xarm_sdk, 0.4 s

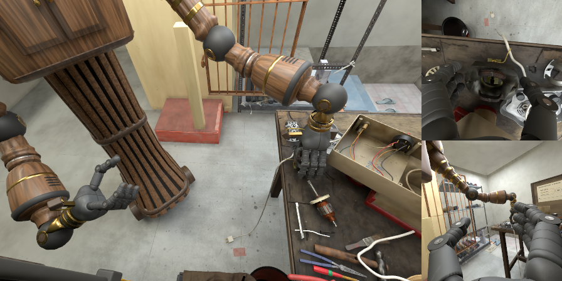R 385 -71 939, 10 92 39, 99 -7 -8, 80, tips 0 -50 145, 23 48 147, 0 48 146, -23 48 147. L 621 416 795, 9 -7 -99, -70 70 -11, 106, tips 0 63 145, 23 -61 147, 0 -61 147, -23 -61 147. Camera 746 -14 1370, -53 33 -78, 61 79 -8
right.set_servo_cartesian([385.0, -71.0, 938.7, -11.1, -66.8, -83.9])
right.set_gripper_position(536)
right.move_thumb(0.0, -49.5, 145.0)
right.move_index(23.0, 47.7, 146.6)
right.move_middle(0.0, 47.7, 146.3)
right.move_ring(-23.0, 48.4, 146.9)
left.set_servo_cartesian([621.4, 416.0, 795.2, -173.7, 0.8, -135.1])
left.set_gripper_position(718)
left.move_thumb(0.0, 63.0, 144.8)
left.move_index(23.0, -61.0, 146.8)
left.move_middle(0.0, -61.1, 146.5)
left.move_ring(-23.0, -60.6, 146.8)

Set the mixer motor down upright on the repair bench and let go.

right.set_servo_cartesian([385.2, -70.9, 938.8, -11.1, -66.8, -83.9])
right.set_gripper_position(545)
right.move_thumb(0.0, -49.9, 144.9)
right.move_index(23.0, 47.6, 146.4)
right.move_middle(0.0, 47.6, 146.2)
right.move_ring(-23.0, 48.3, 147.0)
left.set_servo_cartesian([615.9, 413.1, 834.8, -173.7, 0.8, -135.1])
left.move_thumb(0.0, 62.8, 144.8)
left.move_index(23.0, -61.4, 146.7)
left.move_middle(0.0, -60.8, 146.6)
left.move_ring(-23.0, -61.5, 146.7)
